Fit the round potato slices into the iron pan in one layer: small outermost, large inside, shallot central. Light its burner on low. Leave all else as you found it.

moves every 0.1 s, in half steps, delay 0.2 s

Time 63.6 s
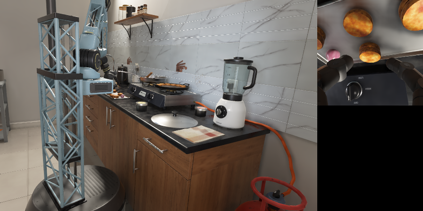C513 R417572673548587513476499597056t500459676i530622660m500538678r470624657e394407620

Rt500505500m500495500
Rt500501500m500497499
Rt500504499i500500499m500492498r500496503
Ri500497503r500493506
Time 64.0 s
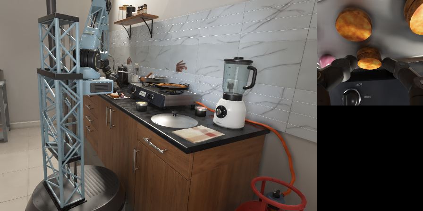C513 R419577674548587513476499597041t500466676i530621660m500531679r470624657e394410624

Rt500505499i500495504m500492498r500493506
Ri500496503r500492506
R493488494r500492506
R478468486i500496503r500493505
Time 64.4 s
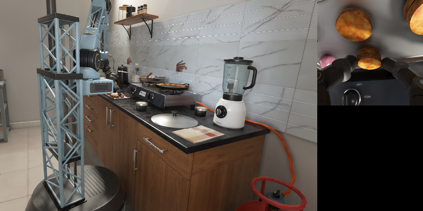C513 R419577674548587513476499597039t500467676i530616664m500529678r470618663e394410624

R457440474i500496503r500493505
R438418458501502502500
R432404446503504501500
R434396438503504501500
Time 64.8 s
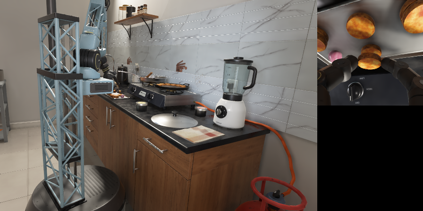C513 R413569670548587513476498597039t500467676i530612668m500529678r470609669e393406618

R449394438502506499500
R470396441500506500500
R491400447501506502500
R515402451501506502500
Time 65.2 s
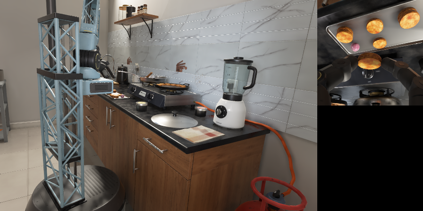C513 R402549658549586514479496598039t500467676i530611668m500529678r470607671e390393594

R536404454503506501500
R562408458502508499500
R585412460502508499500
R605422464502508499500
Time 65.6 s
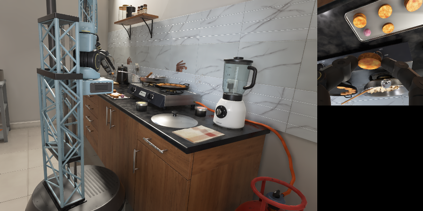C513 R405530649548587514482493598039t500467676i530611668m500529678r470607671e391386566

R618432469504508500500
R626448472504510500500
R629460475504510498500
R633472477504508498500
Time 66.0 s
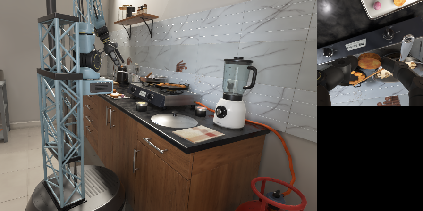C513 R426515642548587514488491599039t500467676i530611668m500529678r470607671e391386543

R636480478504508498500
R636488480505508497500
R637496482505510497500
R637502482505508497500
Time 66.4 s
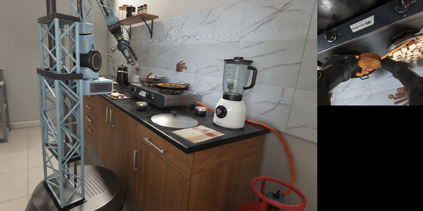C513 R452510637548587514494488599039t500467676i530611668m500529678r470607671e391386536

R639508481505508497500
R637512482505508496500
R636514483503508496500
R636518485504508498500
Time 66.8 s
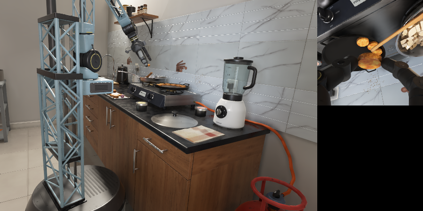C513 R479510633549586514499484599039t500467676i530611668m500529678r470607671e393385543

R637520482504508498500
R636526483505506497500
R634528484505506497500
R626534485504506498500
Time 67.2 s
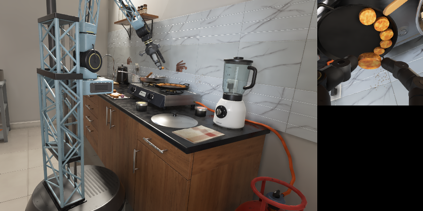C513 R506513630550586513505482598039t500467676i530611668m500529678r470607671e401386557

R618536487503506496500e567522577
R607542487503504496500e572526568
R601550490504502498500e581530559
R599562489504504498500e591536548
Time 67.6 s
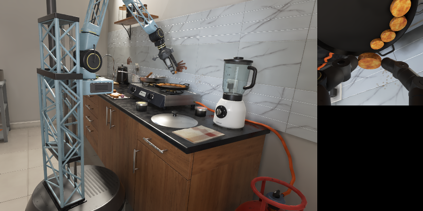C513 R530520627551585514508479597039t500467676i530611668m500529678r470607671e415389572

R580570491e586536541
R553568495
R526556499
R512544501
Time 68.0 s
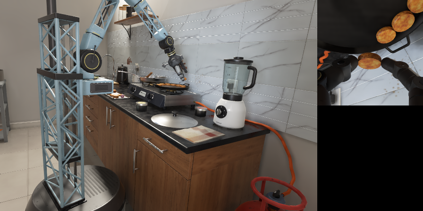C513 R548531625551585514511478597039t500467676i530611668m500529678r470607671e431395581

R504524503
hold
hold
R498504501m500494499
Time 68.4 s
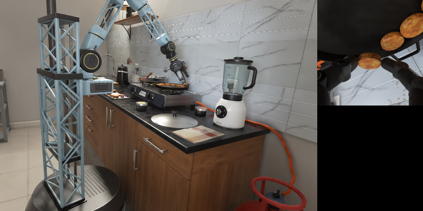C513 R550538625552584514510478597039t500467676i530611668m500529678r470607671e438399585

R499516503t500502499m500497499
R498528505t500499500m500501500
R498524505
R499510503t500499500
Rt500499500m500501500
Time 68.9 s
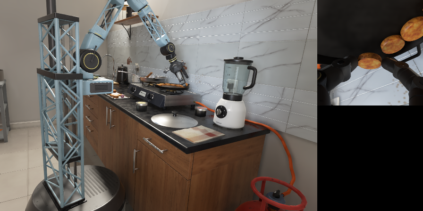C513 R550541625552584514510478597040t500467676i530611668m500530678r470607671e440400587

Rt500498500m500501500
Rt500494500i500502499m500506500r500502499
Rt500493500i500508494m500507500r500510493
Rt500495500i500508494r500511492
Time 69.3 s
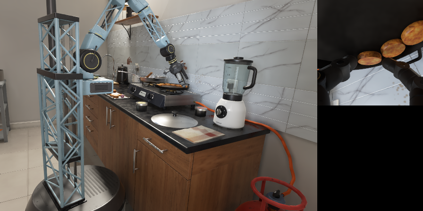C513 R550542626552584514510478597043t500465676i530611668m500531678r470607671e440401588

Rt500501500i500505496m500501500r500509493
R494482501t500499500i500505496m500502500r500509493
R485456501t500498500i500506495r500507494
R458430500499500503500i500506494
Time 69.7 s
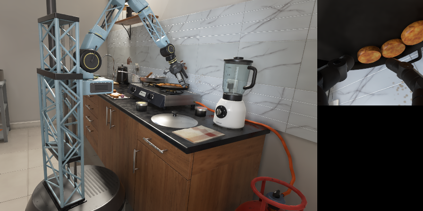C513 R550542626552584514510478597054t500460676i530618663m500538678r470617664e440401588

R423418501r500503497
R396420505498498505500i500503497
R379428506497498508500i500505496
R375442506495498509500
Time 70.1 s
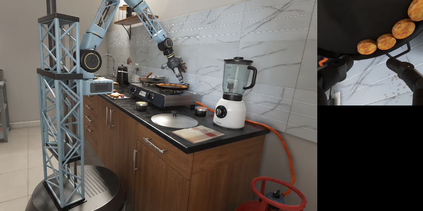C513 R542531625551585514510478597057t500459676i530621660m500539678r470624658e429395582

R370450506495498509500i500504496
R367458507496496511500i500501499
R367462507497496512500
R365468508495496513500
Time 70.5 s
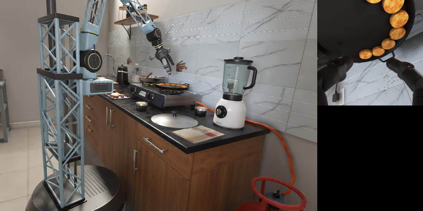C513 R517519627547587513509480598057t500458676i530625657m500539678r470624657e410388568

R364472511494498511500
R362478512495498513500
R363484514495496513500
R361490514493496514500
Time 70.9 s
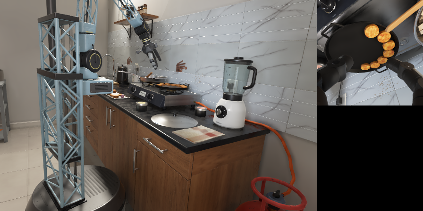C513 R491512628540591512508483598057t500458676i530625657m500539678r470624657e398385550

R360494517493496514500
R359502520494496516500
R360508522496496515500
R363516524496496515500
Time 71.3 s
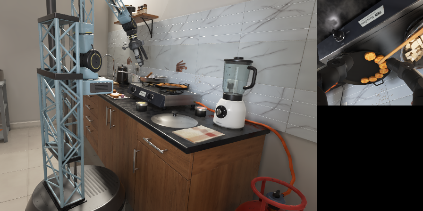C513 R463510631533594510507487599057t500458676i530625657m500539678r470624657e392386538

R362526527494498516500
R367536532494498516500
R369544537493496514500
R377556544495496513500
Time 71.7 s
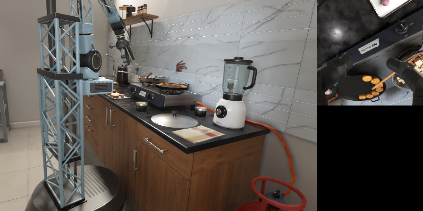C513 R436512635525597508505491599057t500458676i530625657m500539678r470624657e391386536

R385566552496496515500
R398578561496498515500
R410586567497498512500
R425594571497498512500
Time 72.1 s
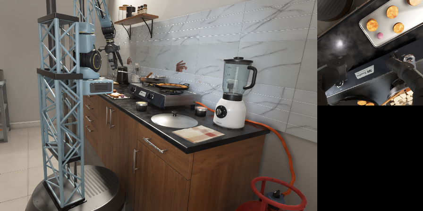C513 R412523643518598504504495600057t500458676i530625657m500539678r470624657e393385549

R443594571498498510500
R460598565498498510500
R480606560500498509500
R497610550500498509500
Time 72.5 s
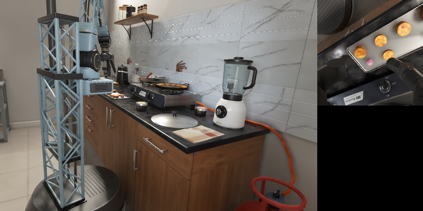C513 R397540656511599501503499600057t500458676i530625657m500539678r470624657e395388576

R515602533
R527586516500500504500e514538582
R529562504e510528555
R522540501
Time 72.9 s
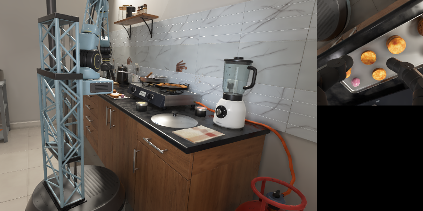C513 R395560666507600499502501600057t500458676i530625657m500539678r470624657e398397601

R512518497
hold
hold
hold
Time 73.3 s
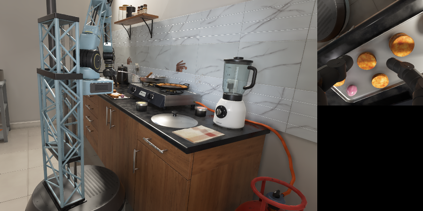C513 R400569667505600499502501600057t500458676i530625657m500539678r470624657e399401609

R504496503501500497500
R507492506501500493500
R509498509500500491500
R507506510
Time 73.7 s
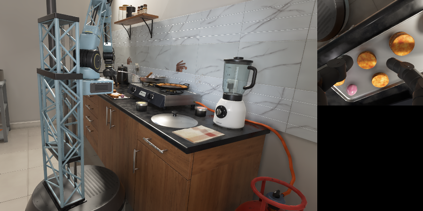C513 R400569667506600500502500600057t500458676i530625657m500539678r470624657e399401609

R505508506
R504502503499500498500
hold
hold
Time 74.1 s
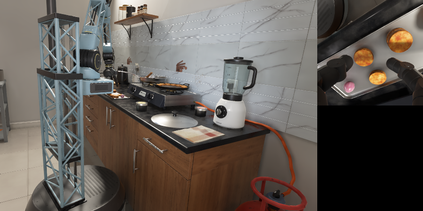C513 R402570668510600500502500600057t500458676i530625657m500539678r470624657e397401611

hold
R507510490t500501500m500499500
R513522485
R517534483
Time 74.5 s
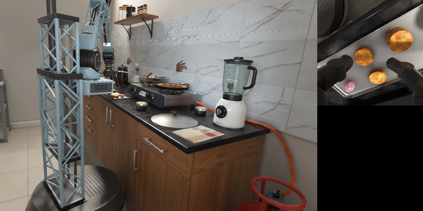C513 R402569668510599499502500600057t500458676i530625657m500539678r470624657e396401611

R515540489t500501500
R510538493
R506528495
R502512499
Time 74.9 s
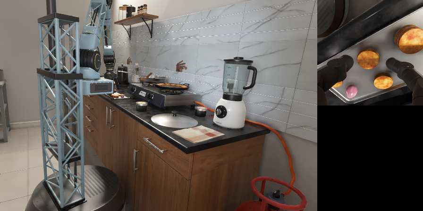C513 R405576666510599499502501600056t500459676i530625657m500538678r470624657e397404615

R501504497
R502504499500500500500
hold
hold
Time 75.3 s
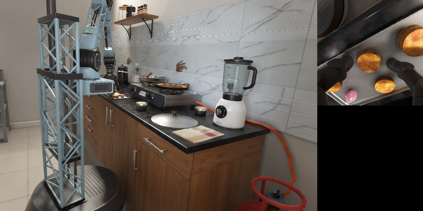C513 R405578665510599500502500600056t500459676i530625657m500538678r470624657e397405617

R500504500t500503500m500496500
Rt500507500m500493500
Rt500510500m500490500
Rt500503500i500499501m500496500r500499501
Rt500506499i500495504m500492498r500494505
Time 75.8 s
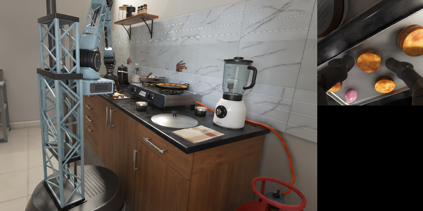C513 R405578665510599500502500600051t500462676i530625657m500536678r470624657e397405617

Rt500506499i500493506m500493498r500493506
R500504500i500493506r500492506
Ri500492506r500492506
Ri500492506r500492506
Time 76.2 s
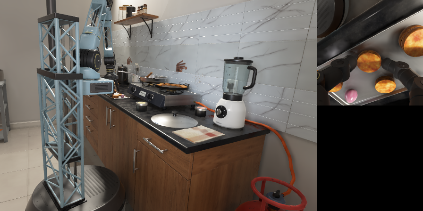C513 R405578665510599499502501600040t500465676i530620661m500529677r470619661e397405617

Ri500492506r500492505
Ri500492505r500492505
Ri500494504r500492505
R501500502r500493504
